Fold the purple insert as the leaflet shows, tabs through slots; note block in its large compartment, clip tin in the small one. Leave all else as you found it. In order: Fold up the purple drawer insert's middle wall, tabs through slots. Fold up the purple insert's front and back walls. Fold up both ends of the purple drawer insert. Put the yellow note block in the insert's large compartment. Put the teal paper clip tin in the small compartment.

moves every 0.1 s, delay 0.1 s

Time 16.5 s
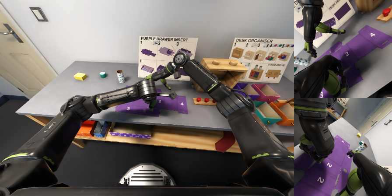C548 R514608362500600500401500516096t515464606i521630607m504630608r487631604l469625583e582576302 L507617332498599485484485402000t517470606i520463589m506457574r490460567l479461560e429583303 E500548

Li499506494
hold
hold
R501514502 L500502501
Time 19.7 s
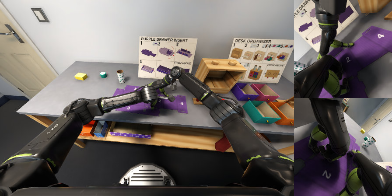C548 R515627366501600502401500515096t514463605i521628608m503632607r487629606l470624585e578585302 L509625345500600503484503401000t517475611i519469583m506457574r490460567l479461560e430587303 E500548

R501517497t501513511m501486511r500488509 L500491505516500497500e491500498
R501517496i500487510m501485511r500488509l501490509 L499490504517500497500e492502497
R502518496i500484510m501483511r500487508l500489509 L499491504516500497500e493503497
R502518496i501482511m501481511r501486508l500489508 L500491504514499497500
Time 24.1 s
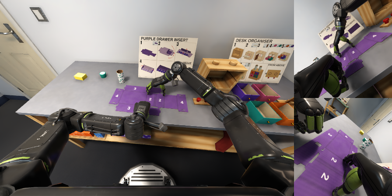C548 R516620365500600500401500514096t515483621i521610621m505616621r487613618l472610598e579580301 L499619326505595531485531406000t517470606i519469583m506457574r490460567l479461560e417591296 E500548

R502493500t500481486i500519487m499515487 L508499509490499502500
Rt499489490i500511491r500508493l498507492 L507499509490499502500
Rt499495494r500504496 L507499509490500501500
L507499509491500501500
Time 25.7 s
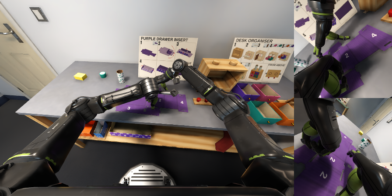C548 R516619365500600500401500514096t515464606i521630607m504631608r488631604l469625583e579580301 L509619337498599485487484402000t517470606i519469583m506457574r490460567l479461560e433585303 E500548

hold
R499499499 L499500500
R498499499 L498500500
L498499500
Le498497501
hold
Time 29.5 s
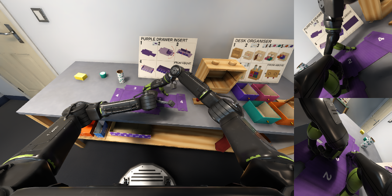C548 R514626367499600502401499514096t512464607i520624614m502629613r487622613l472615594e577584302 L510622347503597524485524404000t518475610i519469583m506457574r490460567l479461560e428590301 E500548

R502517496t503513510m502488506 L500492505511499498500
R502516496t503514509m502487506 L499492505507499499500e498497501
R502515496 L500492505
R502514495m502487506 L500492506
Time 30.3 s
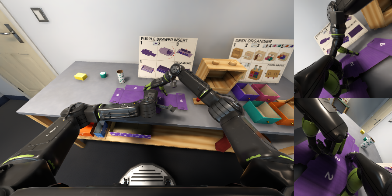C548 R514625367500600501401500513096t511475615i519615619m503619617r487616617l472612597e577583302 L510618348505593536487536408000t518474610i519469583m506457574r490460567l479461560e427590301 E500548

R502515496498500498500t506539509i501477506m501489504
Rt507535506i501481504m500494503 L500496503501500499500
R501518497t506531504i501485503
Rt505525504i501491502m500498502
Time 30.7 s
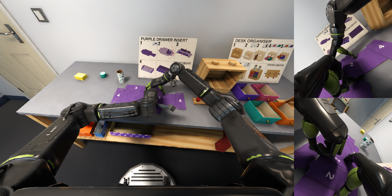C548 R514623367502600502401502514096t510490622i520603623m504606621r487616617l472612597e577582303 L510617348505593537487537408000t518473609i519469583m506457574r490460567l479461560e427590301 E500548

Rt504519503i501497501m500500501
Rt504509501i501501499m500503500 L499498503
Rt504501499i501506498m500505499 L500501498503498500500
Rt504498499i501507498m500506499 L501503493506498499500
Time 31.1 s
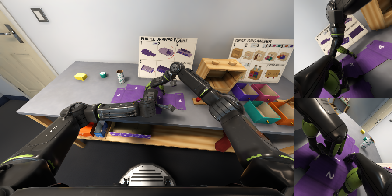C548 R514623367503600501401502514096t511489622i520604623m504607621r487616617l472612597e577582303 L510617348505592538487538408000t518473609i519469583m506457574r490460567l479461560e427590301 E500548

Rt504497499i501506498 L502507493508499499500
Rt504497499i501504499m500501501 L503512497510499499500
Rt504497499m500500501 L505513503508500499500
Ri500502499m500501501 L505509509505500499500e503502499
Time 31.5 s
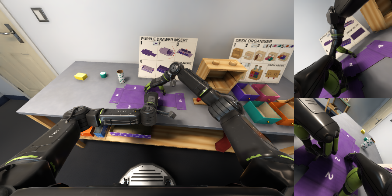C548 R514624367502600501401502513096t511484619i521612620m504614619r487616617l472612597e577582303 L511621346506587549489550414000t517470606i519469583m506457574r490460567l479461560e428595298 E500548

Rt504497500 L503504512503500499500
Rt505498500i500501499 L501503514
R503515498t506501501i500499500 L500501514
R503513498t506502501i500499500 L500499512
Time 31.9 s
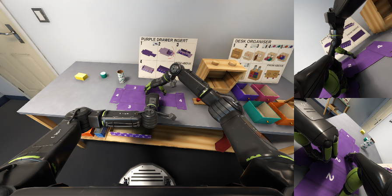C548 R514624367502600502401501514096t509481618i521613619m501615619r487616617l472612597e577582303 L513621349507585552489552415000t517472608i519469583m506457574r490460567l479461560e429594299 E500548

R502511497t506504502i500499501m503497502 L499497509
R501509496t506507503i500498501 L499495507
R501507496t507508503i500497501m503495502 L499493505
R501506496t507507503i500498501 L499493504
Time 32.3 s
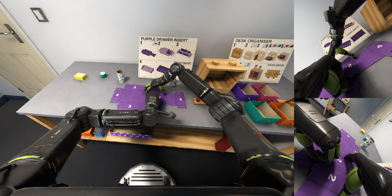C548 R514624367502600501401501514096t508481618i521612620m501617619r487616617l472612597e577582302 L512621349507585552489552415000t518473608i519469583m506457574r490460567l479461560e429594299 E500548

Rt507507503
Rt506508503i500498501m502495502
Rt506507503
Rt506506503i500499500m501496502
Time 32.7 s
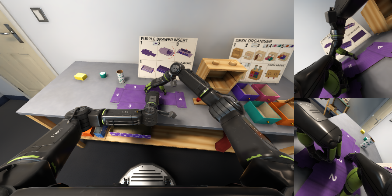C548 R515624366502600501401502513096t509483619i520610621m503616619r487616617l472612597e577582302 L512620350507585552489553416000t518473608i519469583m506457574r490460567l479461560e429594299 E500548

Rt506504502
Rt506503502i501501500m501497502 L499497502500499500500
R500505496t505497500i501506497m502502498r500504497l499504496 L497497496498498501500
R500501496499499500500t506488495i500514491m502508494r500511492l499507494 L495497491494497501500
R501494498499498500500t505483489i500517487m502510492r501509493l498511489 L496497491489498501500
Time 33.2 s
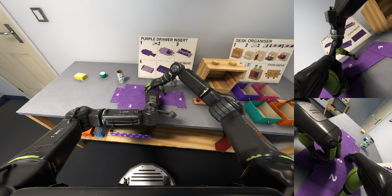C548 R514624366502600500401502513096t511480619i521614619m503617618r487618615l472613596e577582302 L512620348505586550490551414000t518471607i519469583m506457574r490460567l479461560e429594298 E500548

R501487502t504486489i500513490m500512491r500510491 L497498494485499502500e502492505
R499486508500498500500t500493492 L498497496483500502500e503489507
R498492512m500504497l499503496 L498498496483500502500e503491506
R497497511500499500500 L497499497483500501500
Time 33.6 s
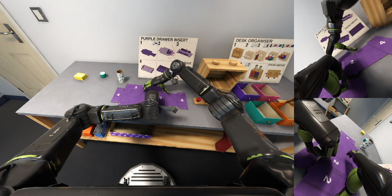C548 R514620368502600500401502510096t515464607i521630607m504630609r487630605l470623586e573578304 L510620345503596529491529405000t517470606i519469583m506457574r490460567l479461560e430590300 E500548

R498501507500499500500r500501500 L497499498482500501500
R499502503 L498499497482500502500
R500501500 L498499497483500502500
L498499497484500502500
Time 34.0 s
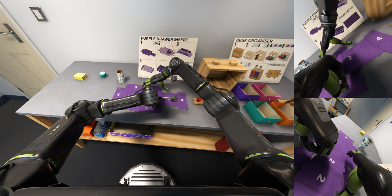C548 R514620371502600499400502509096t515464606i521630607m504630608r487631604l470623586e570577305 L510620343500600503490503401000t517470606i519469583m506457574r490460567l479461560e433587302 E500548

L498500498484500502500
L499499498490500501500
hold
hold
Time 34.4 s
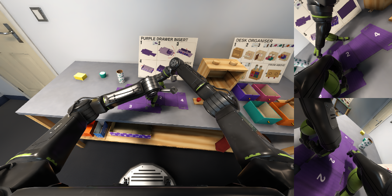C548 R514620371502600499400502509096t515464606i521630607m504630608r487631604l470623586e570577305 L509620341498599484490484402000t517470606i519469583m506457574r490460567l479461560e435586303 E500548

hold
R504506496500501500500 L502503500500501500500
R508513493500502500500 L504507499500502500500
R506515495 L504509499
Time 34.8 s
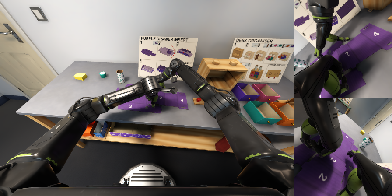C548 R516624370502600499401502511096t515464606i521630607m504630608r487631604l470623586e573580303 L510621341498599484489484402000t517470606i519469583m506457574r490460567l479461560e436587303 E500548

R502515497501501500500e503504498 L503509500500501500500
R500514499e499503499 L501509500
R500514499 L500509501
R500516498499500499500 L499509502
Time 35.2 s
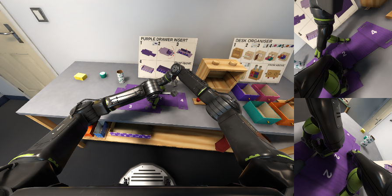C548 R516628370501600501401501512096t515463605i521630607m505632607r487631604l470623586e573581303 L511626342498599484488484402000t517470606i519469583m506457574r490460567l479461560e436589303 E500548

R500518498m499498502 L500509504
R501519498t500501502m499497503 L500506506
R501520498 L500506509500500500500
Rt501502502m499496504 L501506512
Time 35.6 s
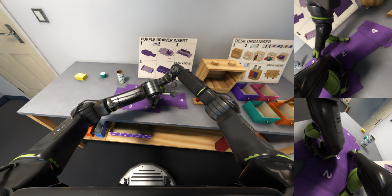C548 R516628371501600502401501512096t515462605i521630607m504633606r487631604l470623586e573582305 L511627345498599485488485402000t517470605i519469583m506457574r490460567l479461560e437589303 E500548

Rt501502503i500499501m499495505 L501505512
L500505511
Rt501503504m499494506 L499505511
Rm499493506 L499505511
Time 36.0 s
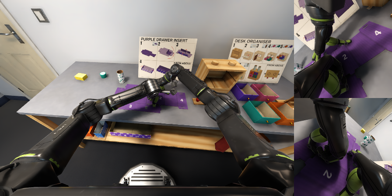C548 R516628371501600502401501511096t515462605i521630607m504633606r487631604l470623585e573582305 L512627349498599485487485402000t517471606i519469583m506457574r490460567l479461560e438588304 E500548

R501521499i501498501 L499505511
Rm499492506 L499503510503499500500
Rt502504504 L499500509506499499500
Rm500491506 L499498508509499499500e491499500
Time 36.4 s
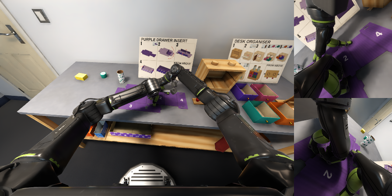C548 R516628372501600502401501511096t514462605i521629607m504633607r487631604l469624585e572582305 L512627350499599489487489401000t517474609i519469583m506457574r490460567l479461560e438589305 E500548

Rt502504505 L499496507511499499500
Rm500490507 L499496507508499499500
Rt502505505m500490507
R501521497m500489507
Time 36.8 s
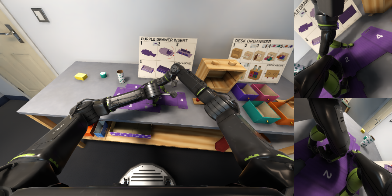C548 R516627372501600502401501511096t515462605i521629607m504633607r487631604l469624585e573581305 L512625351500600500487500401000t517474609i519469583m506457574r490460567l479461560e436588304 E500548

Rt501505505
Rm500488507
Rt501507507i500494505m500486509r500493506l502494506 L498499506502500500500
R501519497t500514512i500488510m501484512r500487510l502489511 L498497506507500499500
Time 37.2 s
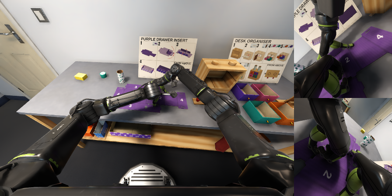C548 R516627372501600502401501511096t515462605i521629607m503633607r487631605l469624585e573581305 L512625350500600500487500401000t517474609i519469583m506457574r490460567l479461560e436588304 E500548

R501518498m501485511r500487510l502488511 L498494507513499498500
R502518498t501513511i500485511m501484511r500487509l500488509 L498493507515499498500
R502519497i500483511m501482511r500485509l500486509 L499492506516499498500
R503519497i500480511m501481511r500484508l500489506 L499492506515499497500
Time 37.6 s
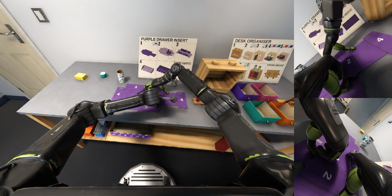C548 R515626372499600503401499512096t513465609i521622616m503628614r487620615l472602604e573581305 L512622351502598521487521403000t518474609i519469583m506457574r490460567l479461560e433590302 E500548

R504520497t502514509i500476509m501480510r501483506l500490505 L499493506514500497500
R505520497t502514508i501476508m502478509r501483505l500495502 L499493506511500499500
R506520497t502513507i501480506m502478507l500497501 L498494506507499499500e497497501
R506520497t502513507i501487504m502479505 L499495506
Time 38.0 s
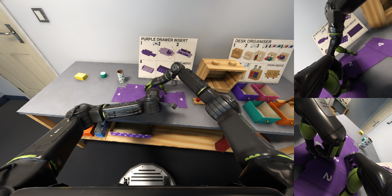C548 R515624372498600503401498512096t513474616i521609622m503619621r487606621l472592608e574581305 L512619352505593536488537408000t518474609i519469583m506457574r490460567l479461560e431591301 E500548

R505520497t502514507i500490503m501480504r500485501 L499495506
R505519497t502514507m501482504 L499494506
R505517497t502519507m501485504r500487501 L499494506
R506516497t503522507i501504499r500499501 L499494505
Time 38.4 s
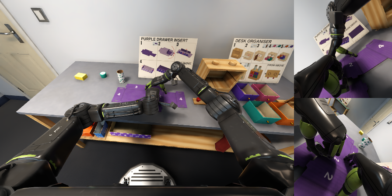C548 R515624371499600502401499512096t512477618i520606623m503614622r487595621l472591608e574580304 L512618352505593537488537408000t518473609i519469583m506457574r490460567l479461560e431591301 E500548

R505515497t503522506m501486503 L499494504
R503515497t503517504m501495501 L499494503
R501514497m501498500 L499493503
R500514497t503517503 L499493501
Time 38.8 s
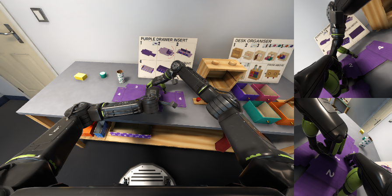C548 R516623371502600502401502512096t512486622i521610622m504614622r487597622l472591608e574580304 L512617352505593537488537408000t517473609i519469583m506457574r490460567l479461560e430590301 E500548

R499513497t503516504i500494502m500496501r500508500l499512494 L498493498
R499512496t504534504i499485504m500490502 L498492490
R499512496t504552500i499476505m500485503 L497492483
Rt505554498i499477504m500486503r500497501 L497496487
